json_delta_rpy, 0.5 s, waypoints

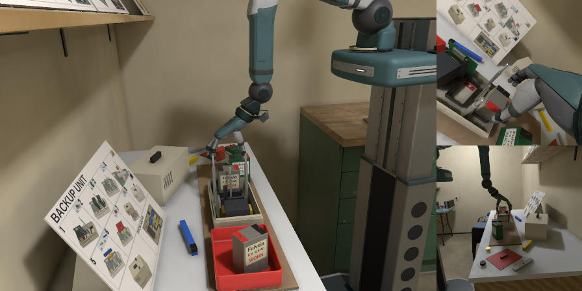R 528 -18 152, 1 4 -100, 99 -13 0, 84, tips 15 -3 125, 21 96 126, 4 96 125. Camera 785 1007 587, -20 -92 -35, -97 23 -5

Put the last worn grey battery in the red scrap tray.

{"arm": {"position": {"x": -0.2, "y": 1.1, "z": -43.8}, "rotation": {"roll": 0.4, "pitch": -0.1, "yaw": -0.5}, "grip": 0.88, "thumb": {"thumb_x": 0.1, "thumb_y": 0.0, "thumb_z": 0.0}, "index": {"index_x": -0.1, "index_y": 0.2, "index_z": 0.2}, "middle": {"middle_x": 0.0, "middle_y": 0.2, "middle_z": 0.0}}}
